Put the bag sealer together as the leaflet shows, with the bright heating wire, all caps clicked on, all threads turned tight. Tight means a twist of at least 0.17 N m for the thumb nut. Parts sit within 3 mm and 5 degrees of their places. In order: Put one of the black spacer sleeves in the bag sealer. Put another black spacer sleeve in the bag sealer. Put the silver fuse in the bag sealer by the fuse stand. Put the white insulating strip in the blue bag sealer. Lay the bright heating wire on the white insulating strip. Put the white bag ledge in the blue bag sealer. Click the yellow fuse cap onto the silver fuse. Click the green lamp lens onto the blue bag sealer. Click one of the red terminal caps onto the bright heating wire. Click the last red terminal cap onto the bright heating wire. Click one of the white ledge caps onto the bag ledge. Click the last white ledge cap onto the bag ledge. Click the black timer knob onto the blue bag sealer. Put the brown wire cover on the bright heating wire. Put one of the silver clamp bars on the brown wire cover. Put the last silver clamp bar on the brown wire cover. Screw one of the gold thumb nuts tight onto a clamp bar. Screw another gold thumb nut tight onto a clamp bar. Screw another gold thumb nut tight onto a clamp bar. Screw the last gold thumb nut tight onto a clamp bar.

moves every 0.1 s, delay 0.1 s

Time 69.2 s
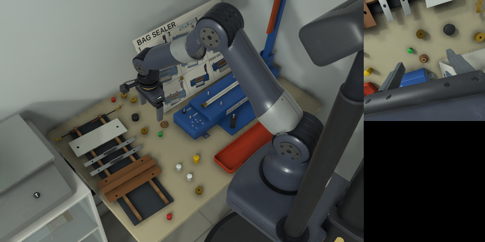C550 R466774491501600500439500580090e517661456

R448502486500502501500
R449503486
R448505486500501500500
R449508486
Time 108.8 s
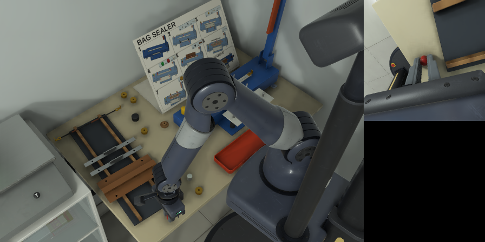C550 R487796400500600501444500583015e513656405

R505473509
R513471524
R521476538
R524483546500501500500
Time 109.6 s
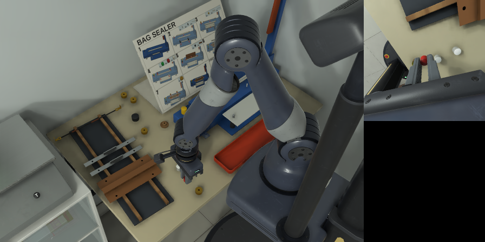C550 R504781431500600500446500584015e530642427

R526494550501501500500
R526495550500502499500
R527495551
R527495551501501500500
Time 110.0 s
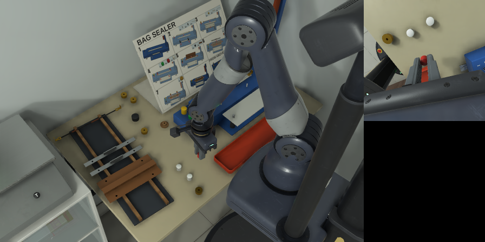C550 R515779453500600499448501585015e539640440

R527494552501502500500
R526494550
R526494551501501499500
R526495551501502499500
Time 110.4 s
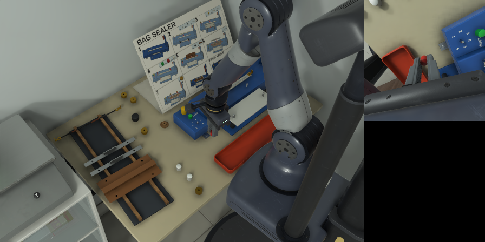C550 R527776475500600499450501586015e549639451

R526495551501502500500
R527494552
R526494552501501499500
R526495551501502499500
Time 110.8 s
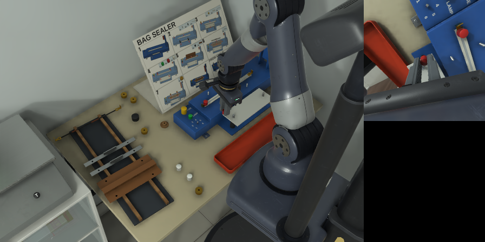C550 R539774497500600499452500588015e557641460

R526495551
R526494551500502500500
R526494550
R526495549501501499500
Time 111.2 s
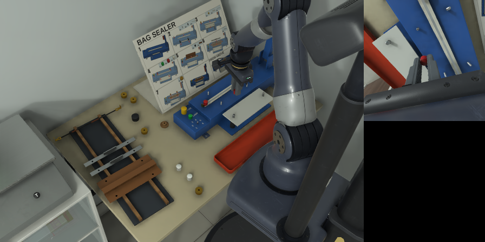C550 R551771518500600499454501589015e564645470

R526495549501501499500
R525497549
R524501546
R518508534
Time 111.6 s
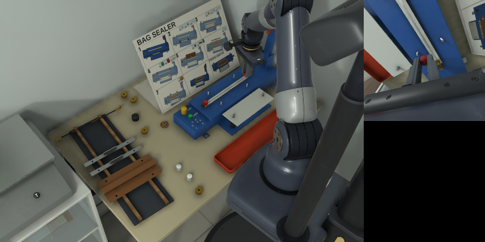C550 R562770539501600499455501589015e569652480

R510513519
R504510508501501500500
hold
hold
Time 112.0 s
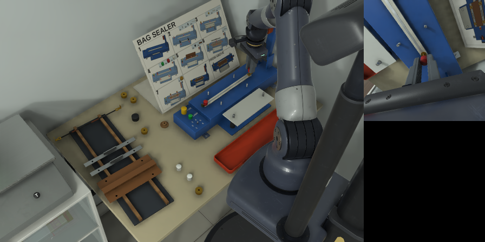C550 R565774545501600500456500590015e570656485

hold
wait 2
R500499498
R500499497
hold
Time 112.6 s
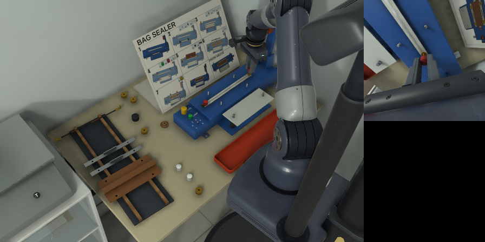C550 R565774544501600500456500590015e570656484

hold
hold
R499502500
R499504500
R499506500
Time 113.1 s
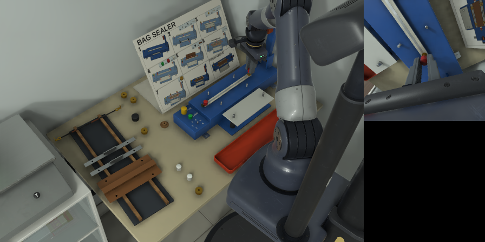C550 R565775544501600500456500590015e570656485

R500506500
R500508499
R501510499
R500510499
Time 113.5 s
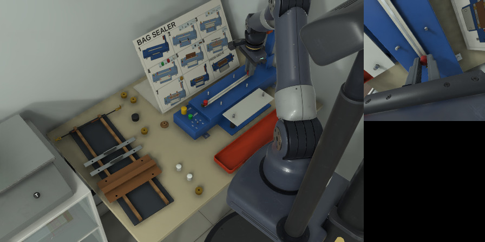C550 R565778545501600500456500590015e570658486

R500511499
hold
R500510499
R500504499
R500499499
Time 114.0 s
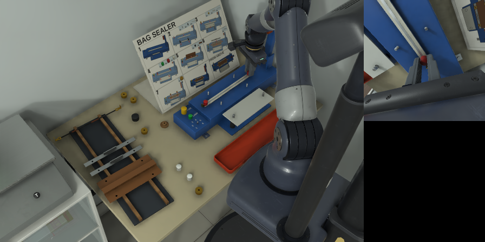C550 R565778545501600500456500590015e570658486

R500497499
hold
hold
R500497499500500500510
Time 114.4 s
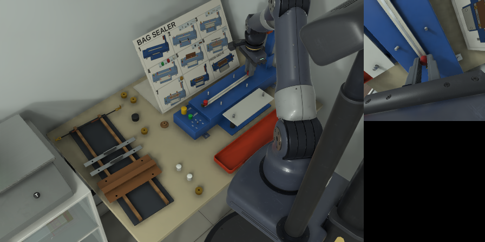C550 R565778545501600500456500590015e570658486

R500497499500500500506
hold
hold
R500493498
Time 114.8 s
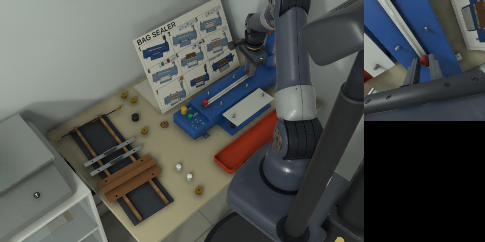C550 R565778545501600500456500590021e570658486

R498481495
R492476485
R483481469
R477490458
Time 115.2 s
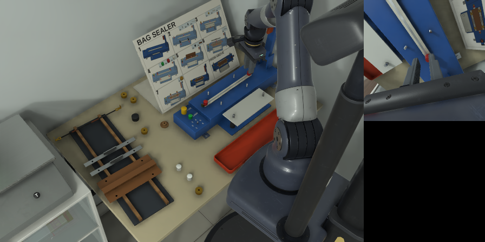C550 R561770538501600500456500590021e568651478

R475499453
R475505453499500500512
R474507454
R474508454
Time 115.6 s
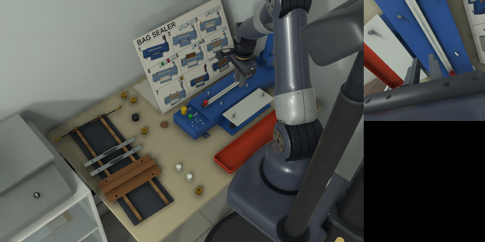C550 R549771518501600500456501590021e562644469

R474508453
R475507454
R475508454
R475508454
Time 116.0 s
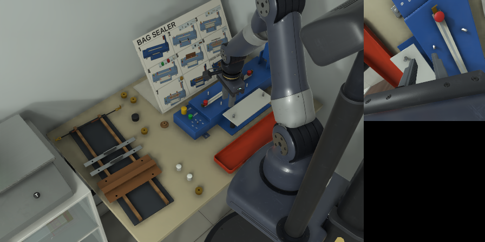C550 R537774498501600500456500590033e555642461

R474508453
R474507455
R472507455
R470508457
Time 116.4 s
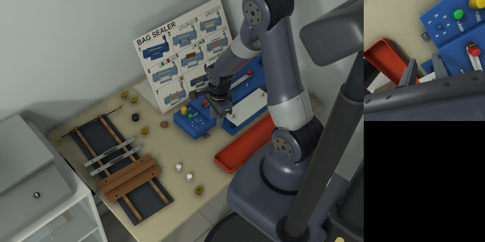C550 R525778478501600500456500590033e546641453

R468508458
R466508460
R464508462
R462508463
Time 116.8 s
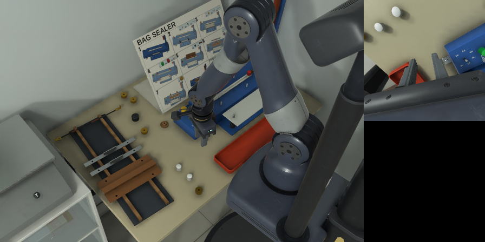C550 R510782460501600500456500590033e534643445

R462509464
R468511469
R478512479
R487510489
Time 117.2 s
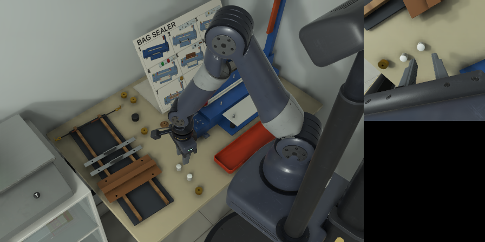C550 R496786447501600500456500590033e524648437

hold
hold
hold
R501500500
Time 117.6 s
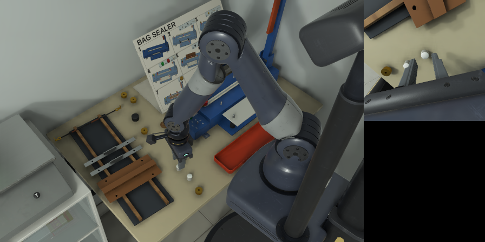C550 R495788446501600500456500590033e522649437

R500501500
R501508500
R501515501
R501516501
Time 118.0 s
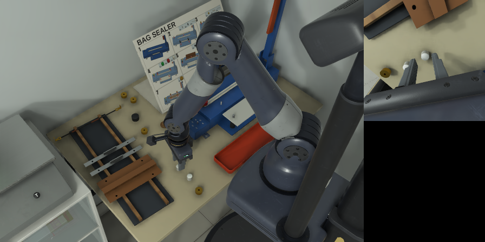C550 R495791446501600500456500590033e519652438

R501513500
R500508500
R500505500
hold
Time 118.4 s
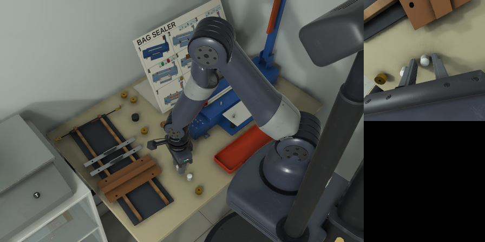C550 R495796446501600500456500590033e516655439

hold
R501499501500499501467
hold
R501499500500500500500
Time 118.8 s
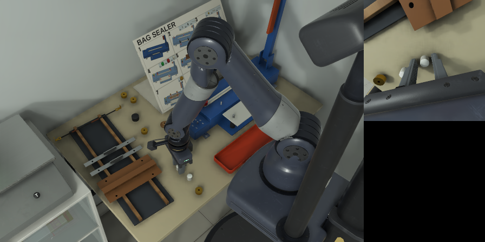C550 R495796446500600500455500589022e516655439

hold
R501500500
hold
hold
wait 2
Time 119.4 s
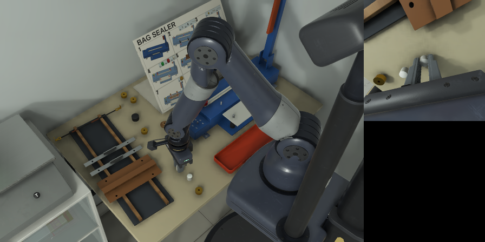C550 R495796446500600500455500589017e516655439

hold
R502500501
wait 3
R508491507
R517482515
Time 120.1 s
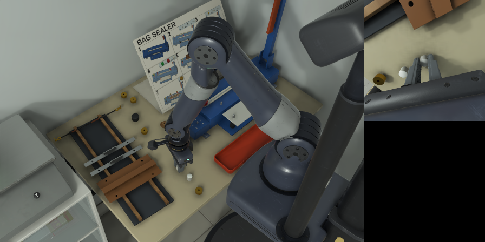C550 R495795447500600500455500589017e517654440

R527478525
R535479532
R539480536
R540481536
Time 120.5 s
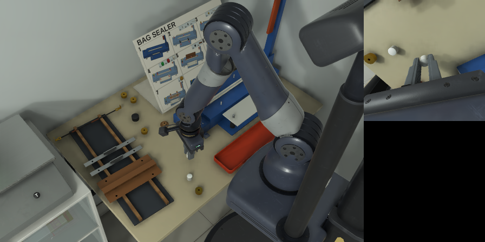C550 R508786458500600499455500589017e532646447

R540482537
R540482537
R540482537
R540482537
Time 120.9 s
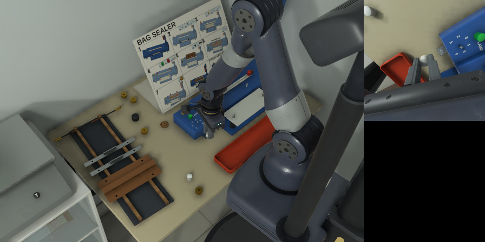C550 R525778474500600499455501589017e548640452

R540484537501500499500
R538489536
R528500527
R518508517
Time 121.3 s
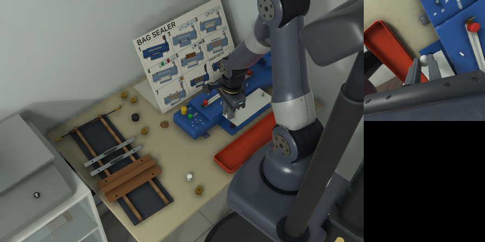C550 R542773489500600500455500589017e559638456

R508507508
R502503502
hold
hold
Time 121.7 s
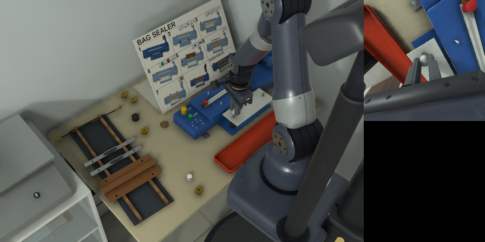C550 R545775492501600500455500589017e559640459

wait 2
R500502500
R500504500
R500506500
R500507499
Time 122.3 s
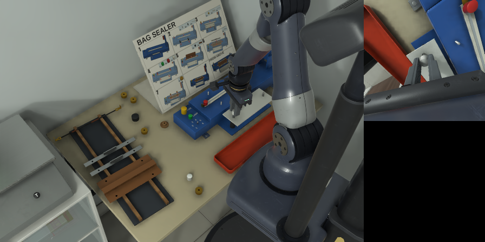C550 R545777492501600500455500589017e558641461

R500510499
R501514500
R500513500
R501510500
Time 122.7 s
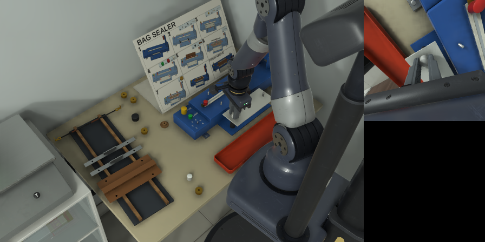C550 R545781492500600500455500589017e557643464

R501511500
R501510500
R501503500
R501497500
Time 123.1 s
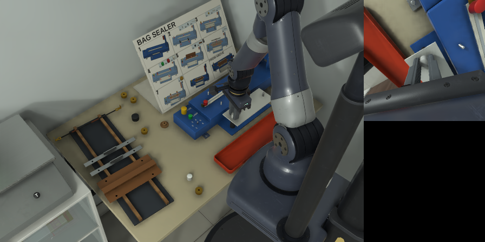C550 R545781492500600500455500589017e557643464

R501496500
R501495500
hold
hold
R501495500500500500510
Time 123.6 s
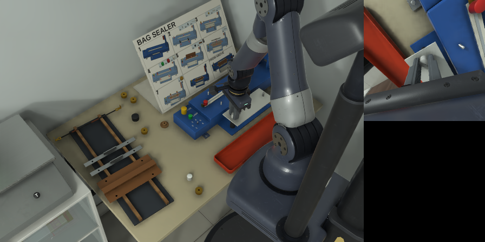C550 R545781492500600500455500589017e557643464

R501495500500500500506
hold
hold
R498495499
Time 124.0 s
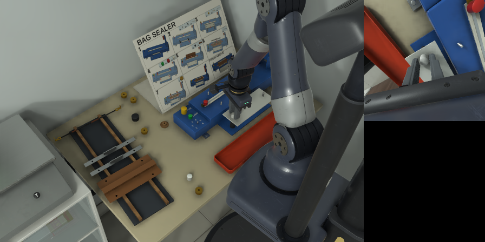C550 R545780492500600500455500589023e557642463

R496484496
R487481489500501500500
R472489480500502500500
R464499473500504500500
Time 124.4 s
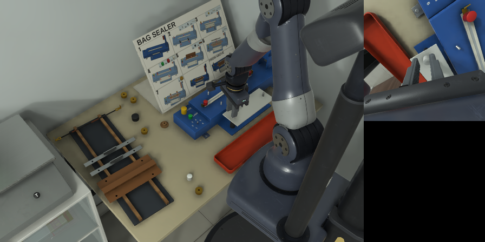C550 R538774487501600500457500590023e556639455

R463506467500506500500
R467509464500506500510
R471510460499506501500
R474509457499507501500
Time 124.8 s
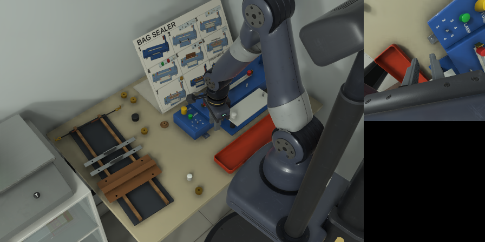C550 R523777472501600500465500594033e545640450

R477509457500507501500
R478510455500507500500
R478510455499507500500
R478510456499506501500
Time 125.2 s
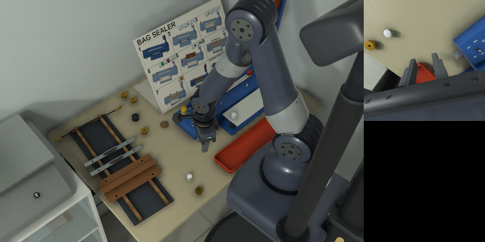C550 R512781453501600501475499597033e535642441

R479511457499505501500
R483512464
R488513475
R494510488500501501500
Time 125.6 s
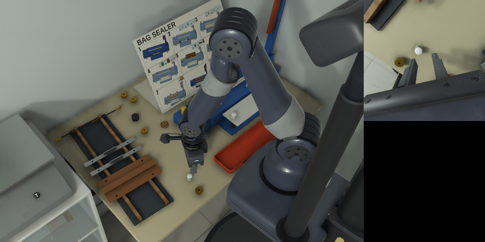C550 R505786438501600501479500598033e525646432

R498505495
R500501499499500500500
hold
hold
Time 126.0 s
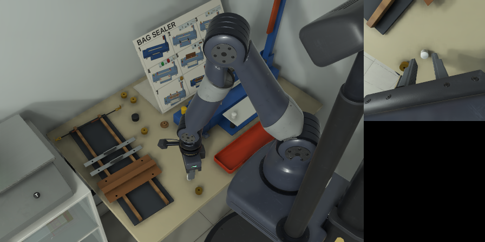C550 R504788436501600500480500598033e524647432

hold
R501508500
R501516500
R500517500
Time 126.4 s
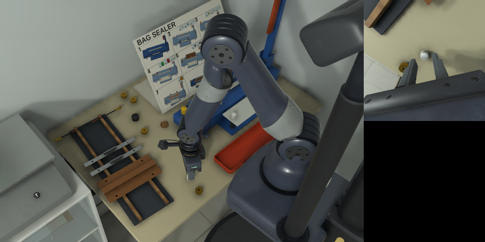C550 R504791436501600500480500598033e520650432

R500513500
R501508501
R501504501
R501502500
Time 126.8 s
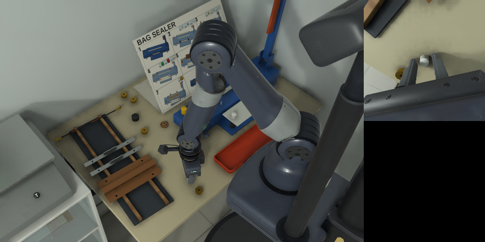C550 R504795436500600500480500598033e516653433

hold
hold
R501499500500500500467
hold
